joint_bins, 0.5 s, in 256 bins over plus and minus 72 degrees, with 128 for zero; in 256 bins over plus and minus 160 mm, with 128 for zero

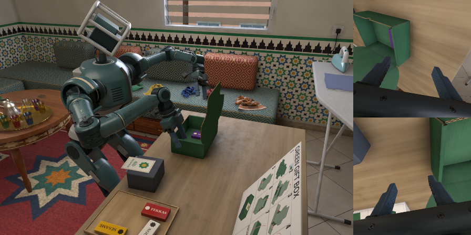R joints 89 47 -79 113 -108 89 -116, 496 -180 121, 39 1 -92, -1 100 1, 61. L joints 97 77 -91 113 113 -59 25, 454 243 143, 30 -57 -76, 22 82 -53, 80. Torso joints 288. Base. Camera 837 -1051 725, -34 82 -47, 93 37 -2

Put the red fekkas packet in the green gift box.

122 169 134 128 133 110 89 140 128 128 128 128 128 128 128 186 128 128 128 128
